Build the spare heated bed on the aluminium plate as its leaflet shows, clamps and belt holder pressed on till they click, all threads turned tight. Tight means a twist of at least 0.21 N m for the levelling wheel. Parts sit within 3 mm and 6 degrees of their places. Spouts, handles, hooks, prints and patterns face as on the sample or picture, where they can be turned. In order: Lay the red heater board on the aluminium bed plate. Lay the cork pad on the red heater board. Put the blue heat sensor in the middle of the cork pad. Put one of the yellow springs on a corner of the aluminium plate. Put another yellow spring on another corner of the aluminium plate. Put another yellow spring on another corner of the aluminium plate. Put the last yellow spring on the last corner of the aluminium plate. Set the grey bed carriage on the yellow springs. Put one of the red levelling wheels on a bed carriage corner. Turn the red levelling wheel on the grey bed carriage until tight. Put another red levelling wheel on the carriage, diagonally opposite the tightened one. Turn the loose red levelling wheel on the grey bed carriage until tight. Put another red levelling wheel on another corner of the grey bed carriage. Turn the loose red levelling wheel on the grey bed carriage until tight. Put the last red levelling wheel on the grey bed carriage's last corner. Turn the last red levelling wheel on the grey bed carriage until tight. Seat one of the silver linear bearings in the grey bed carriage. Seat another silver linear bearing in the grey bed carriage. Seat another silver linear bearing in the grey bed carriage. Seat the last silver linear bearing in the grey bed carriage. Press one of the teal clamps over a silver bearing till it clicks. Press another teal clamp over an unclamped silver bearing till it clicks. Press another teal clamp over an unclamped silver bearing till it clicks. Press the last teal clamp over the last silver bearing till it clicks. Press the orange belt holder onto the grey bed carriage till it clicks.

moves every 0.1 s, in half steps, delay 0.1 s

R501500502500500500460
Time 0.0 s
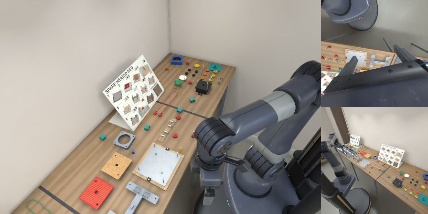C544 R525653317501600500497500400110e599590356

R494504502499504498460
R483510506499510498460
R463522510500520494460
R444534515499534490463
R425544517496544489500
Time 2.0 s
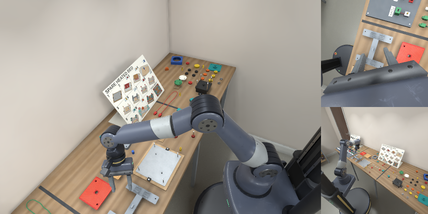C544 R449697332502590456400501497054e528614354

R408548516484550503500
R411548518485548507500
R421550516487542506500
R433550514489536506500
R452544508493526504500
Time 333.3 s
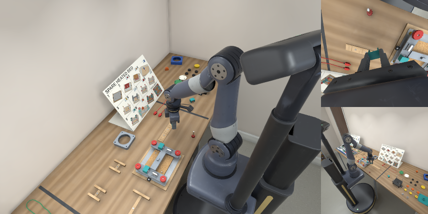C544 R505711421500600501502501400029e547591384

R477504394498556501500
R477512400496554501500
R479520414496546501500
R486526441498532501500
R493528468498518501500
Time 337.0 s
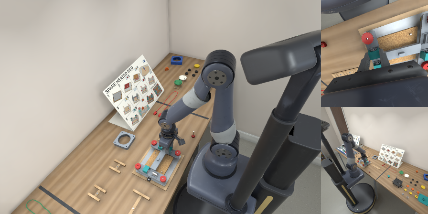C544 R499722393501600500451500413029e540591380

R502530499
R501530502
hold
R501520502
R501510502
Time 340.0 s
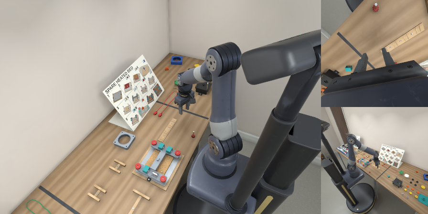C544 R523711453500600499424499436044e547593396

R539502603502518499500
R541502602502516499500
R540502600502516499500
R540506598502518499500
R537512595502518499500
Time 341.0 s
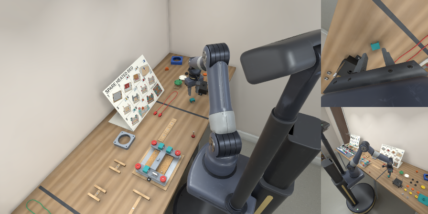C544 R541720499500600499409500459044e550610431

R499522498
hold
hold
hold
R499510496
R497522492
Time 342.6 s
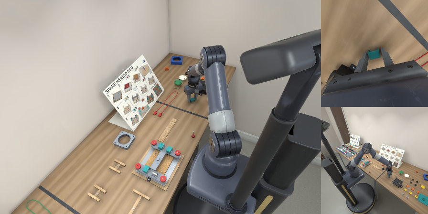C544 R540733497500600500409500459036e548616437

hold
hold
R499500498
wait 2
R499484498
R499464498
R499436496
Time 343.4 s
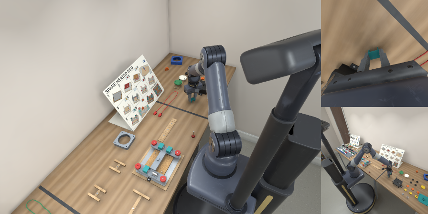C544 R540731497500600500409500459029e549615436

R495416487
R485418463500496500500
R474436437500492500500
R465462417500488500500
R461482405498486501500
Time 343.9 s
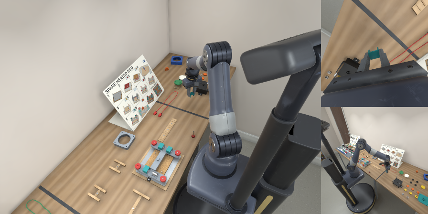C544 R535712487500600501411500455029e549604423

R459494404498488501500
R459498404500488500500
R458498402500486500500
R458498400498486501500
R458500402498488501500
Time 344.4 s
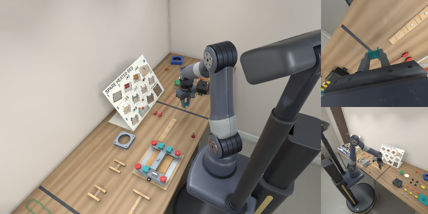C544 R524711461500600501417501444029e547595404

R458500402498488501500
R458500402498486501500
R459500404498486501500
R459500404499486503500
R458500400499486503500
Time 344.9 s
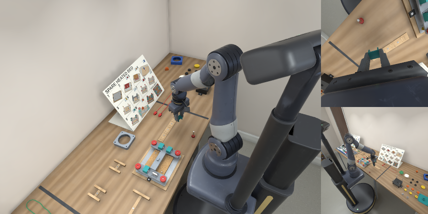C544 R513711434501600500425500434029e547591389

R458498402498488501500
R458498402498488501500
R456500401498486501500
R456500403498486501500
R456500401498486501500
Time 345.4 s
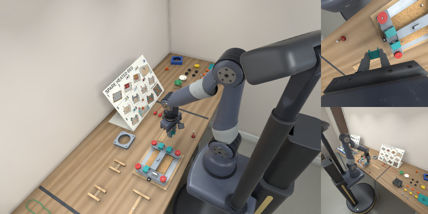C544 R501711407501600500434501425029e550590379

R456498403499488503500
R456498401498488501500
R456500401498486501500
R456502403498486501500
R456504403498488501500
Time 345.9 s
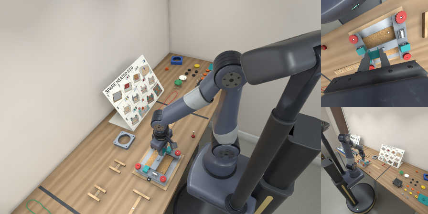C544 R490711381500600501444501417029e547590375

R459510410496488501500
R465518423496490501500
R476526447498494501500
R486526471500496500500
R494516489
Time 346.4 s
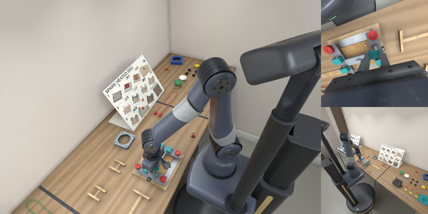C544 R482716361500600500451500413029e536592370

hold
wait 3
R501500502
R501500504
hold
hold
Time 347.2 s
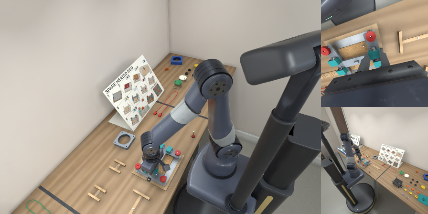C544 R481717361500600500451500413029e533593370

hold
R501502502
R501506502
R501510504
R499510504
R501508502
R500508500
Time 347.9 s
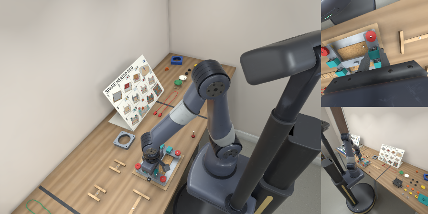C544 R481719361500600500451500413029e532593369

R501508502
R501508502
R503506501
R503504501
R503502501
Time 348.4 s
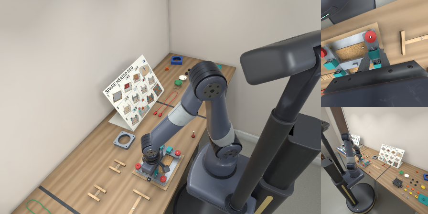C544 R481722361500600500451500413029e530594369

hold
hold
R501506502
R501512502
R501522502
R501530502
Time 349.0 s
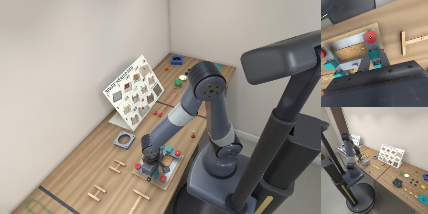C544 R481722361500600500451500413029e529594369

R503530501499500498500
R503528501
R503518501
R503508501
R503500501
R503494501
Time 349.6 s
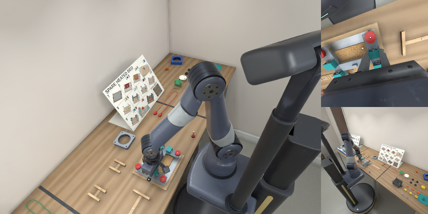C544 R481722361500600500452500413029e529594369

hold
hold
R503494501500500500510
R503494501500500500509
hold
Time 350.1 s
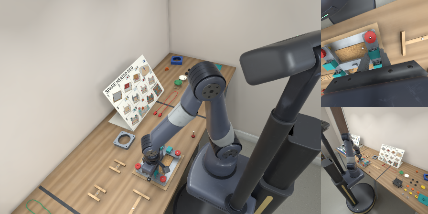C544 R481722361500600500452500413036e529594369

R501498502
R501498502
R501490502
R501476502
R503458501
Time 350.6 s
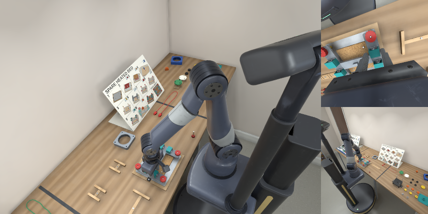C544 R481720361500600500452500413038e530594369

R502446499
R502452499
R501468502
R501486502
hold
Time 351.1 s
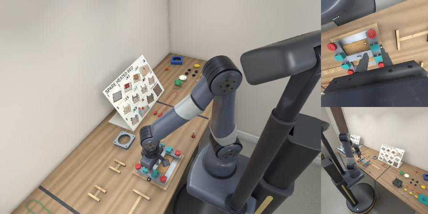C544 R481709361500600500452500413038e540591371

hold
B499499500
R501498502 B496495500
B489486500
B481475500
B474466500
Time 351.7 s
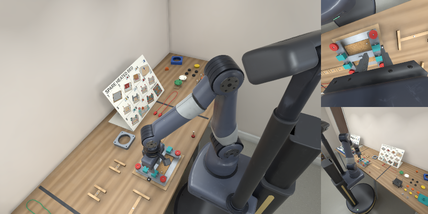C544 R483709362501600500452501413038e544591372

B468459500
B464454501
B462451501
B462450500
B462451500
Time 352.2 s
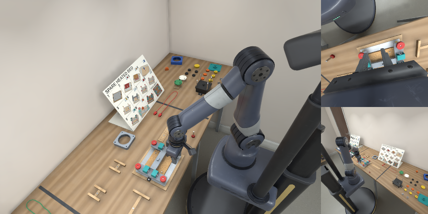C544 R510709374500600500452500412038e570591383

B465455501
B470462501
B477470500
B484478500
B491488500
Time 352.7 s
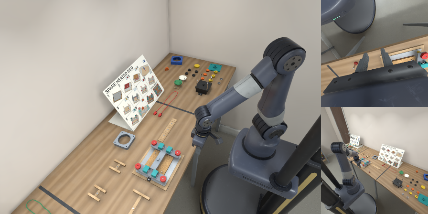C544 R537709385500600500452500412038e597591394

B498494500
B506491500
B513481500
B519470500
B524462500
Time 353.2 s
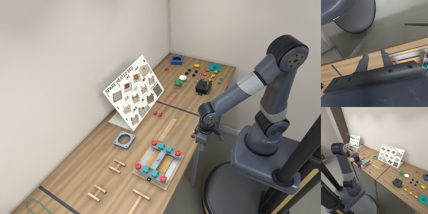C544 R540709390500600501452501412038e600591401

R501500502 B528455500
B531450500
B533446500
B534446500
B534447500
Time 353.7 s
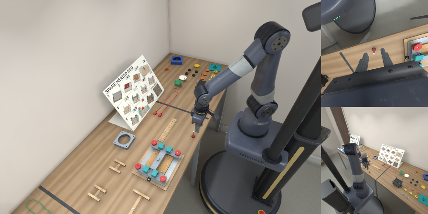C544 R539709421500600500452500412038e598591430

B532448500
B529453500
B525461501
B520468501
B514477500
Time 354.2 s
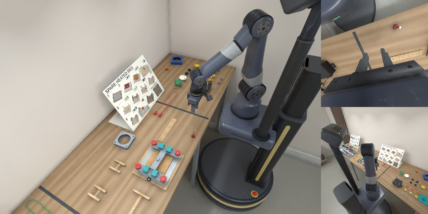C544 R537709452500600500452500412038e596591461

B508487499
hold
hold
hold
hold
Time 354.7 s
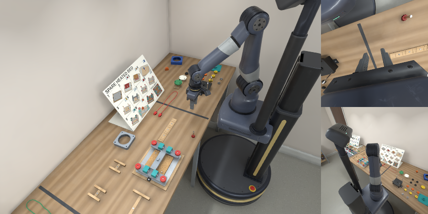C544 R537709459500600500452500412038e596591469

hold
R496500518500498500495
R490500539500496500500
R483502567500494500500
R476502591500492500500
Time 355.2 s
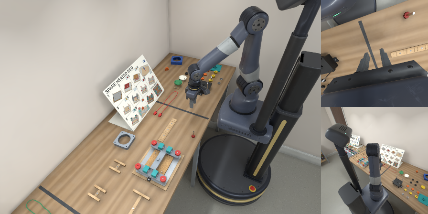C544 R535709463500600500453500412033e595591470

R472504605500492500500
R472504609500490500500
R472504611503490501500
R472502609503490501500
R471502607502490499500
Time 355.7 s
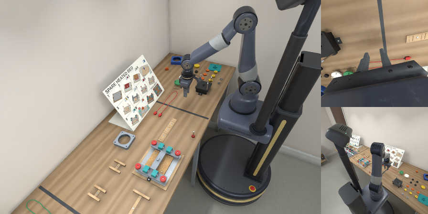C544 R528710490500600499461500408033e588593477

R471504607502490499500
R470504610502490499500
R472504609502490499500
R471504607501490502500
R472502609501490502500
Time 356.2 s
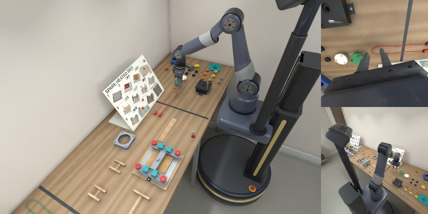C544 R520711519501600500469500405033e578599490

R473502606502490499500
R471502607502490499500
R471504607501490502500
R472502605501490502500
R472502605502490499500
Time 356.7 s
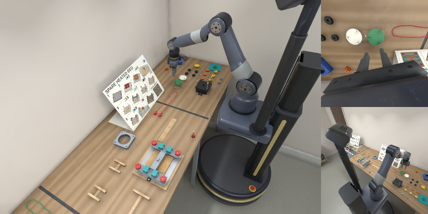C544 R511712549500600499479499402033e569609506

R470502605502490499500
R471504607503490501500
R472506605501490502500
R473510602501492502500
R473518596503492501500
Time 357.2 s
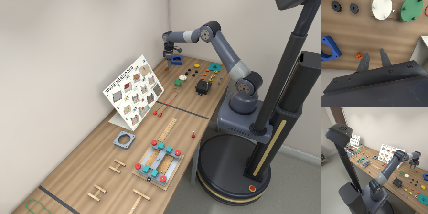C544 R503713578500600499488499401033e561626523

R480530577502492499500
R485540554
R493540528501498502500
R497536510
R500520500
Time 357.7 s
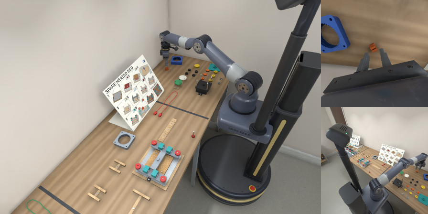C544 R498723596500600499494499400033e555650535

hold
hold
hold
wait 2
R501498497
R501496496
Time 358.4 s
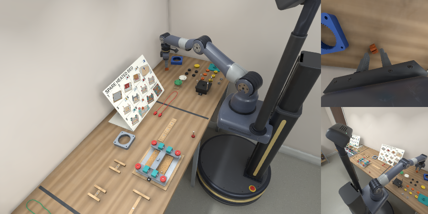C544 R498726596500600499494499400033e555651535

hold
R501498497
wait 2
R502502499502494499500
R503508501502484499500
R503516503500476500500
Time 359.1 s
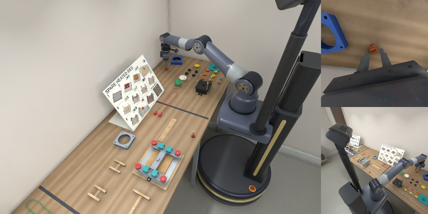C544 R498726595500600500496500400033e555650535

R505522502500474500500
R503526501500484500500
R502528499500494500500
R502522499
R502514499
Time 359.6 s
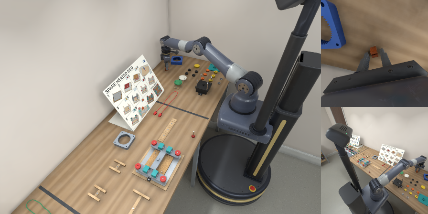C544 R499732596500600500512500401033e554654536

hold
hold
R501498497500500500467
hold
hold
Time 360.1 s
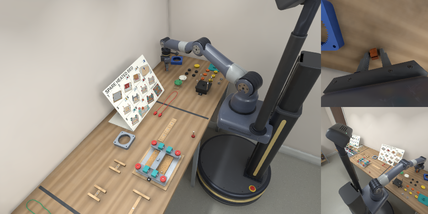C544 R499734596500600500512500401029e554654536

hold
hold
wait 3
R502482499
R502460499
R500430494501498502500
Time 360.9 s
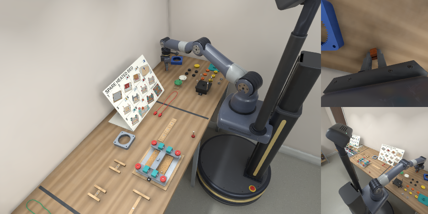C544 R499733596500600500512500401017e554654536

R501412483
R499418454500494500500
R498440425499490498500
R495464405500488500500
R496482394500488500500
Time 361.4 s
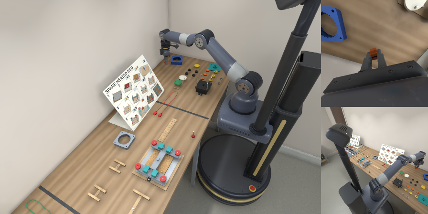C544 R498714587500600500517500401017e557637528

R496494387500486500500
R494498388500486500500
R494498388498486501500
R494498390498486501500
R496498389500486500500
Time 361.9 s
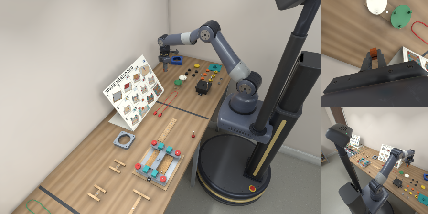C544 R496712557500600501529501404017e559619511

R496498389499486498500
R496498387497486499500
R494500390498488501500
R495498392500488500500
R495498392500486500500
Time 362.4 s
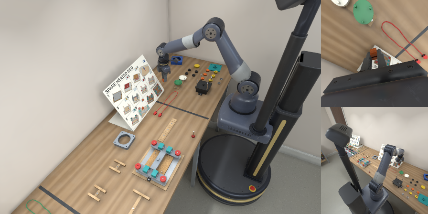C544 R494712527500600500541500409017e561611496

R494498390498486501500
R496498389498486501500
R496498389498486501500
R494498390500486500500
R494500390500486500500
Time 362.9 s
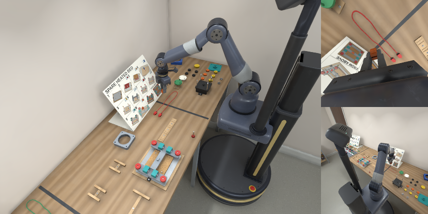C544 R492712497500600500553500415017e562606482

R496500389498486501500
R496498389498486501500
R494496390498486501500
R495498392498486501500
R497500391500486500500
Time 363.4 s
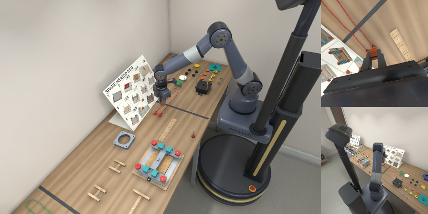C544 R490712466500600500564501423017e561606469

R497500391500486500500
R495498392498486501500
R495498392498486501500
R495498392498488501500
R495498392498488501500
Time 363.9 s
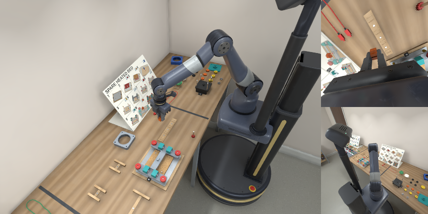C544 R488712436500600501573501432017e558610456

R497498391499486498500
R497498391500486500500
R495498392498486501500
R494500390498486501500
R495504392498486501500
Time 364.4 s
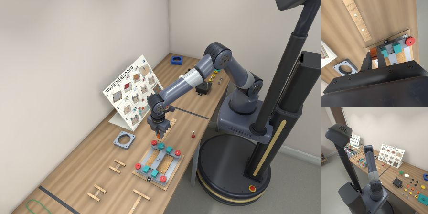C544 R486712406500600501581500442017e555618441

R497510399498488501500
R498514414500490500500
R499520441500492500500
R499524466
R498514488498498501500
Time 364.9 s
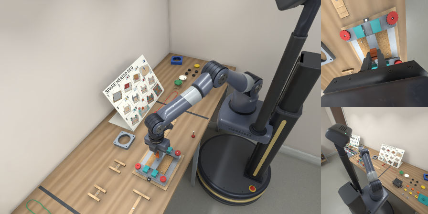C544 R485716381500600501587500451017e551631428

R501504497
hold
hold
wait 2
R501500504
hold
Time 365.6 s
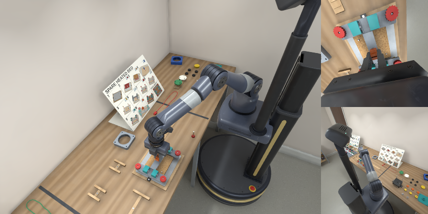C544 R485718380500600500587500452017e551633427

R501498504
hold
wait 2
R501502502
R499508504
R499510504
